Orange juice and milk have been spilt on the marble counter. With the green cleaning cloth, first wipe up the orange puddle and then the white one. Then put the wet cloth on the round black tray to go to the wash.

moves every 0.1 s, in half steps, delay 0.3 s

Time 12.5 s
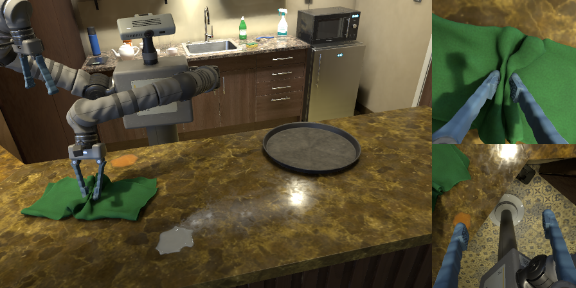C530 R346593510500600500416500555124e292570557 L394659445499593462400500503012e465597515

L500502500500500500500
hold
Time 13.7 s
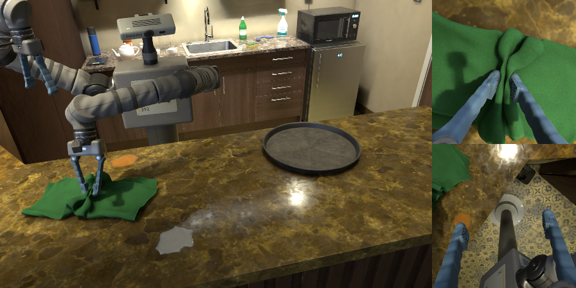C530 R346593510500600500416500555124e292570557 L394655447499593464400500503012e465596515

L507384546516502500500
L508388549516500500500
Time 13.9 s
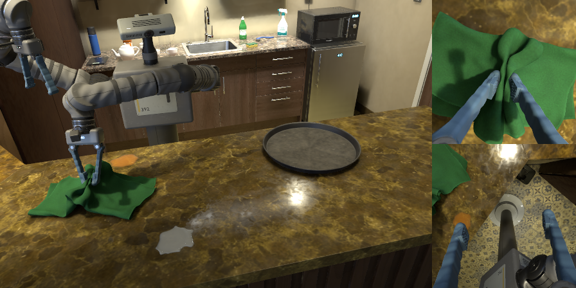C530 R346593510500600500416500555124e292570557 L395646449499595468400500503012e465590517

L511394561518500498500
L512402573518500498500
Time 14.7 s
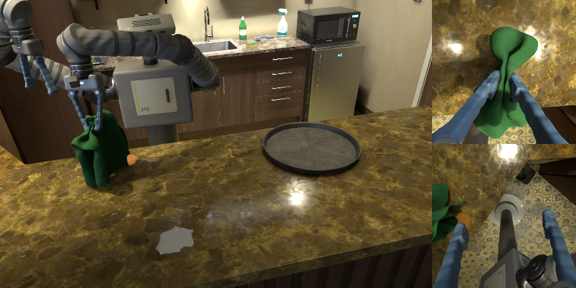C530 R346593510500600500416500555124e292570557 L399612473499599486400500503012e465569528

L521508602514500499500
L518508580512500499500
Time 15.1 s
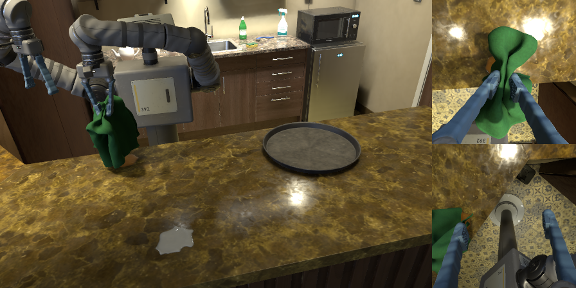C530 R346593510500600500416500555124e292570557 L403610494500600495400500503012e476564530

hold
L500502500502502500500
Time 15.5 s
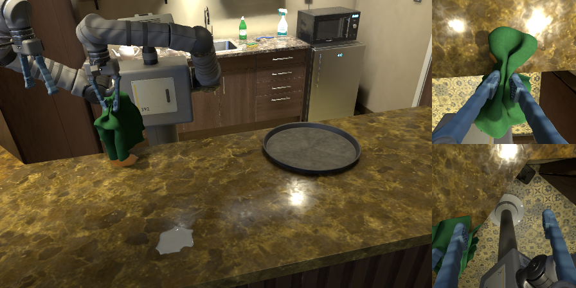C530 R346593510500600500416500555124e292570557 L405611502500600499400500503012e482564530

hold
hold
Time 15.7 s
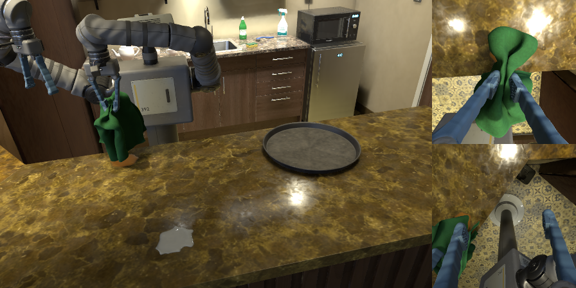C530 R346593510500600500416500555124e292570557 L405611502500600500400500503012e481564530

hold
hold
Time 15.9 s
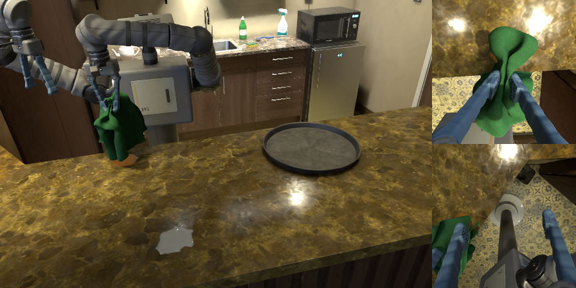C530 R346593510500600500416500555124e292570557 L405611502500600500400500503012e481564530

L500528500
L500560500
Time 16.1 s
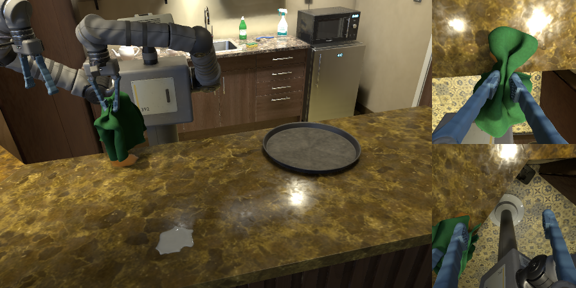C530 R346593510500600500416500555124e292570557 L405611502500600500400500503012e481564530

L500596500
L500616500e523570453
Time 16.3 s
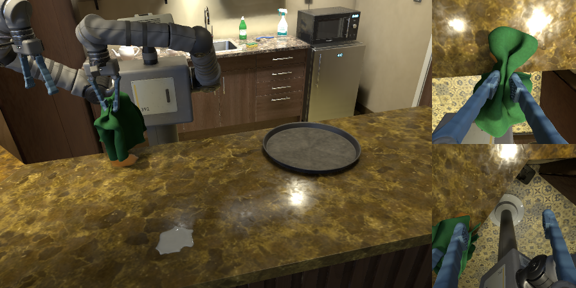C530 R346593510500600500416500555124e292570557 L405611502500600500400500503012e481564530

L500628500e521580452
L500632500
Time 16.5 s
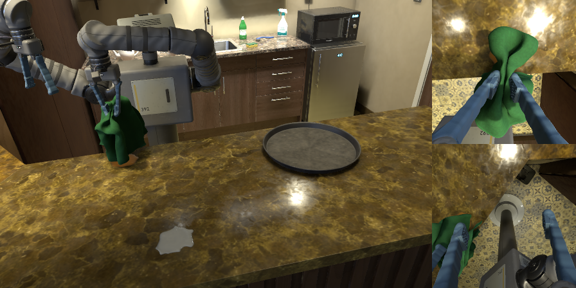C530 R346593510500600500416500555124e292570557 L405617502500600500400500504012e482566528

L499628496
L500620490
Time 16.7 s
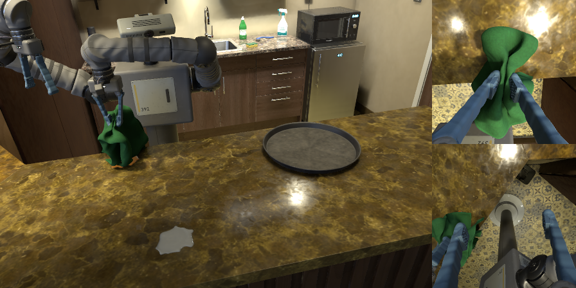C530 R346593510500600500416500555124e292570557 L405628502500600500400500503012e484571524

L503598472
L511574460
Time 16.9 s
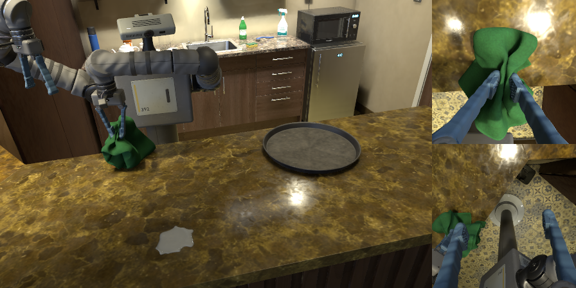C530 R346593510500600500416500555124e292570557 L405639502501600500400501503012e486578520

L534548461
L556532478
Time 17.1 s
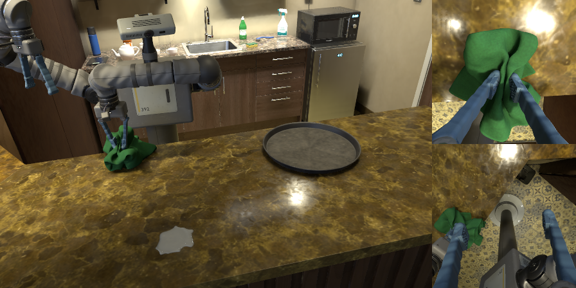C530 R346593510500600500416500555124e292570557 L405650501501600500400501504012e486585517

L566520517
L559518555e565512504
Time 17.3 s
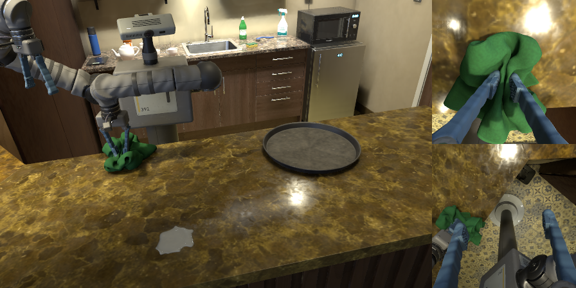C530 R346593510500600500416500555124e292570557 L406655497500600501400500504012e487589516

L526516586e531512501
L487516596
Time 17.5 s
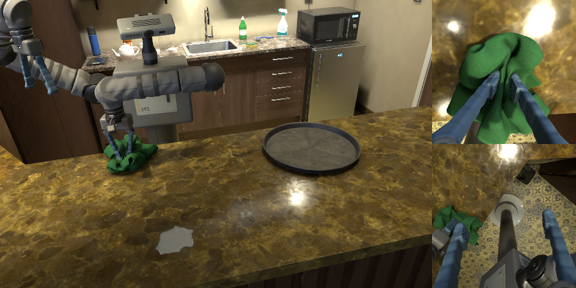C530 R346593510500600500416500555124e292570557 L410656496499600499400499504011e490590515

L445514584
L416514560
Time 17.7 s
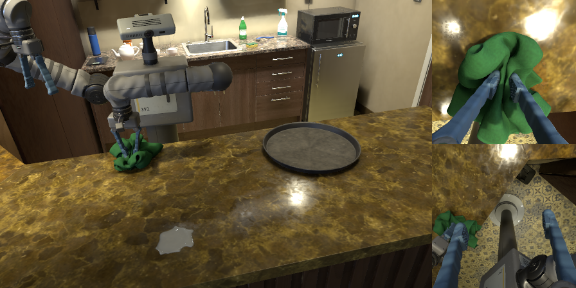C530 R346593510500600500416500555124e292570557 L415657500499600498400499503011e497590516

L402514518
L402514479
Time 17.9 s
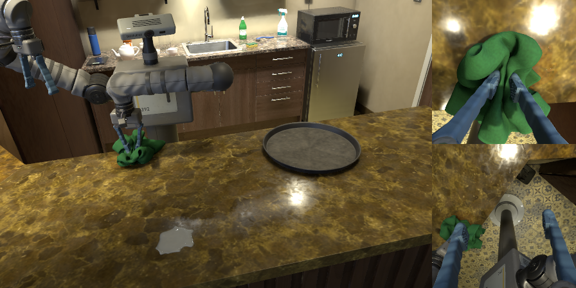C530 R346593510500600500416500555124e292570557 L413657508500600498400500503012e497591516

L423514441
L450514414
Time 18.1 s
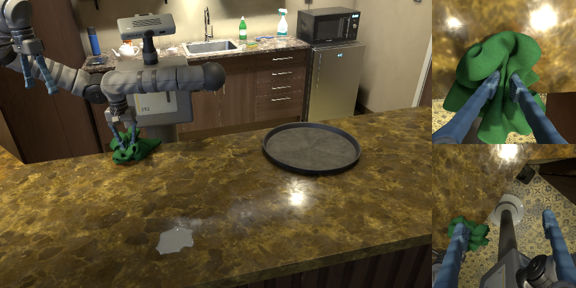C530 R346593510500600500416500555124e292570557 L406657512501600499400501503012e491590516

L492514401
L529514402
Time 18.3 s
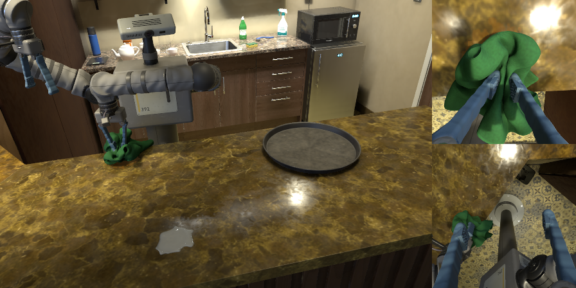C530 R346593510500600500416500555124e292570557 L398657510502600500400502503012e482590515

L568514423e556514492
L593514452
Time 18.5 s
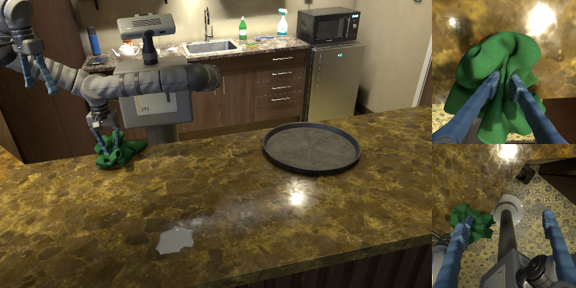C530 R346593510500600500416500555124e292570557 L394657503501600501400501503011e476590515

L602514495
L595514534
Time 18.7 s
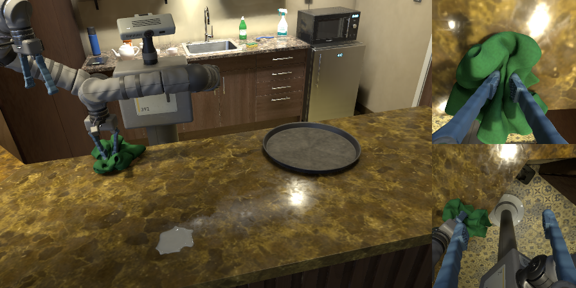C530 R346593510500600500416500555124e292570557 L396657495500600501400500504011e477590515

L567514572
L536514594
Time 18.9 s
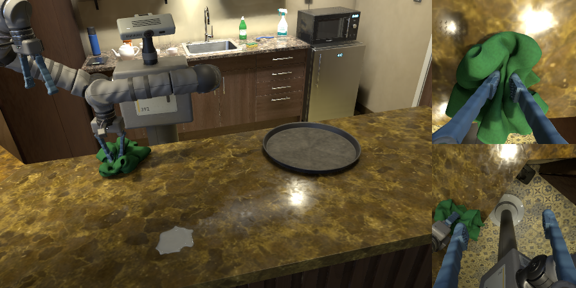C530 R346593510500600500416500555124e292570557 L404657491499600499400499504011e483591515

L492514599
L454514590
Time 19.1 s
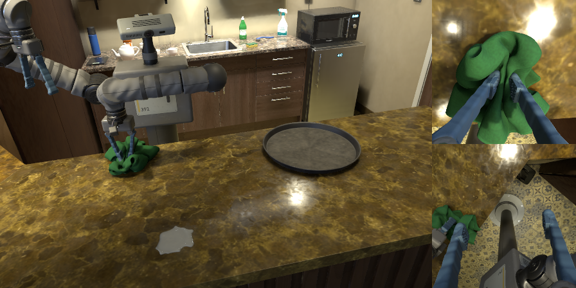C530 R346593510500600500416500555124e292570557 L412657494499600498400499504011e492591515

L421514557e425514488
L406514519e410518487
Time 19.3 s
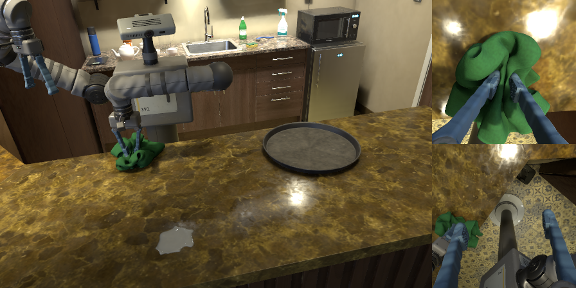C530 R346593510500600500416500555124e292570557 L414657502499600498400499503011e497590516

L414514470
L437514435
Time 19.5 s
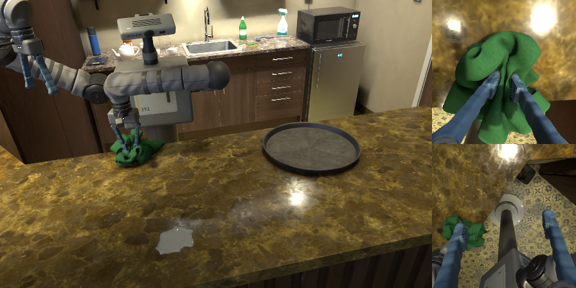C530 R346593510500600500416500555124e292570557 L410657509500600498400501503012e495589516

L483514414
L528514415
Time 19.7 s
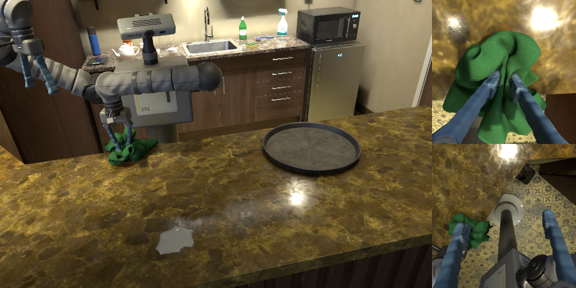C530 R346593510500600500416500555124e292570557 L402657510501600500400501503012e487590515

L567514446
L587514487
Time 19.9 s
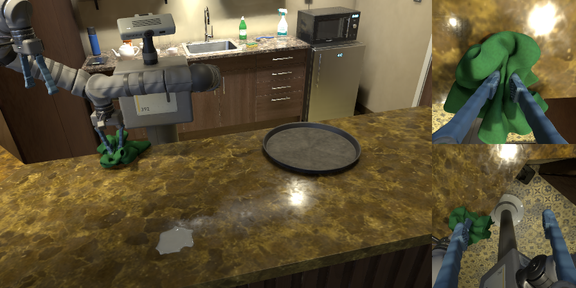C530 R346593510500600500416500555124e292570557 L397657504501600501400501503011e480590515

L575514527
L551514549
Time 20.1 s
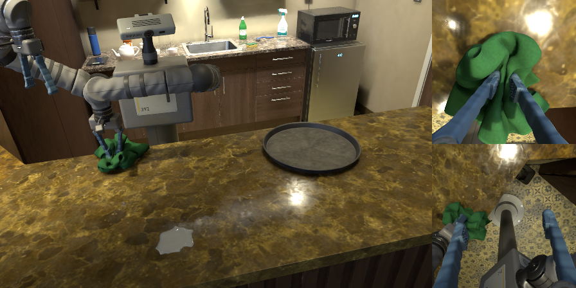C530 R346593510500600500416500555124e292570557 L400657497500600500400500504011e480591515

L526514545
hold
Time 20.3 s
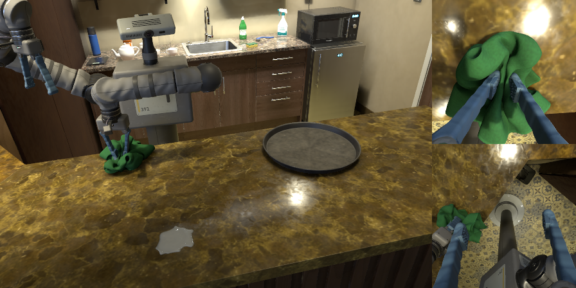C530 R346593510500600500416500555124e292570557 L407657496499600499400499504011e487591515

L506514517
hold
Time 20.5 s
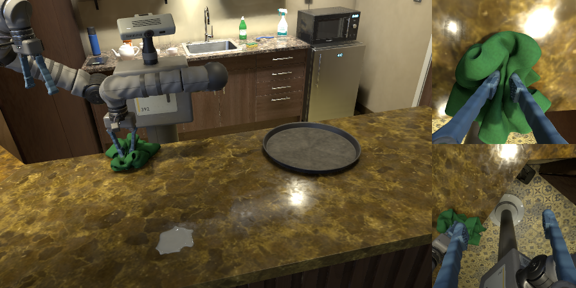C530 R346593510500600500416500555124e292570557 L410657500499600498400499504011e493590516

hold
hold
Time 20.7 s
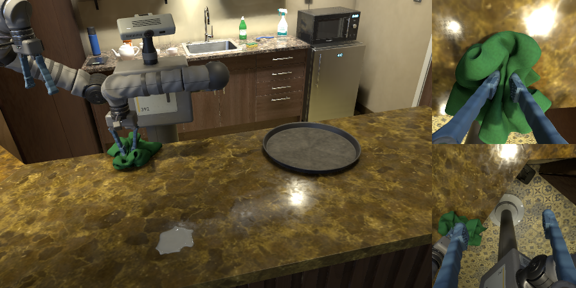C530 R346593510500600500416500555124e292570557 L411657502500600498400500503011e494590516

hold
L506488500500494502500
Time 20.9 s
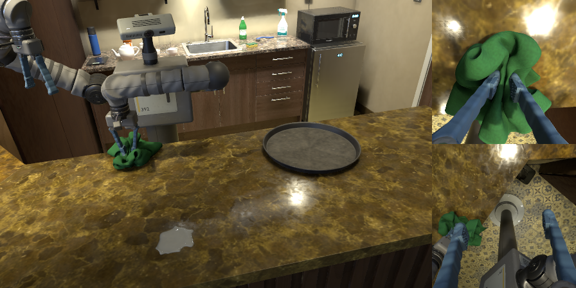C530 R346593510500600500416500555124e292570557 L411657502500600498400500503011e494590516

L510462491496488507500e522490507
L513428478490480511500e534476514
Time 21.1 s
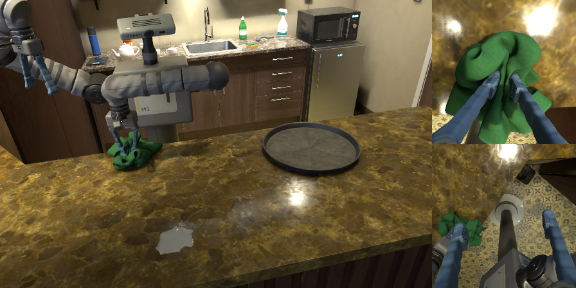C530 R346593510500600500416500555124e292570557 L411657502500600498400500503011e494590516

L517400467485476514500
L516382463483474516500
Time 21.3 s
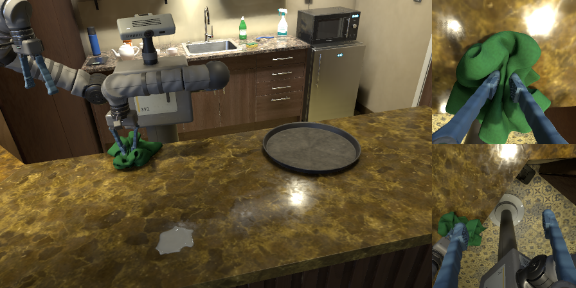C530 R346593510500600500416500555124e292570557 L412656502499600498400499502012e494589516

L517378461482472517500
L519380454482470517500
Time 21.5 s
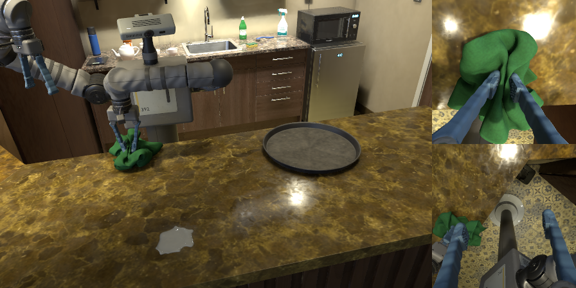C530 R346593510500600500416500555124e292570557 L413649500496600495400496496012e497588517

L524384447480468517500
L529394435480466519500
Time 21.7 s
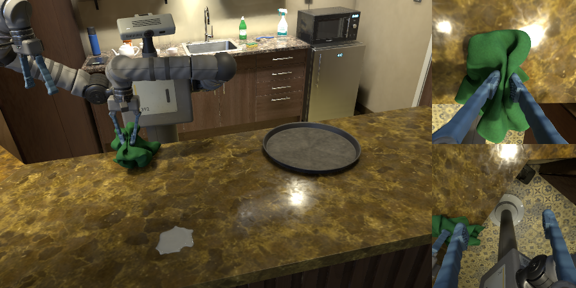C530 R346593510500600500416500555124e292570557 L414639497492599489401490488012e500584519

L535406425478466520500
L542422413478466520500
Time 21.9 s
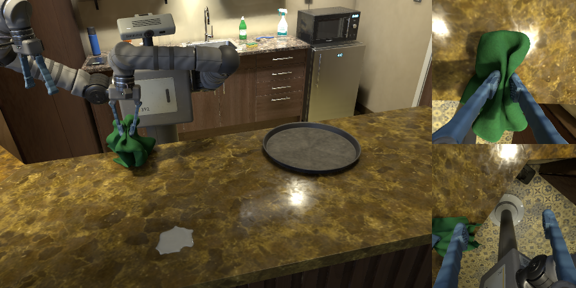C530 R346593510500600500416500555124e292570557 L416628492488598483403485480012e503579522

L546438404478466520500e533502510
L552456394478466520500e534516504
